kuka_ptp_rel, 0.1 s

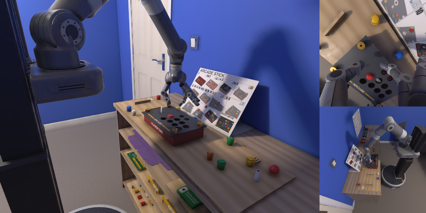R joints -28 47 -21 105 20 39 23, 581 98 125, 0 0 -100, 70 -71 0, 41, tips 0 -33 176, 30 122 159, 0 31 178, -30 122 159. Torso joints 870. Base. Camera -5 -688 477, 49 79 -36, 85 -53 1

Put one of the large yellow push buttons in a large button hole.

PTP_REL {A1 -2.12, A2 2.89, A3 -2.20, A4 -4.63, A5 0.93, A6 3.71, A7 7.33}
GRIP(45.3)
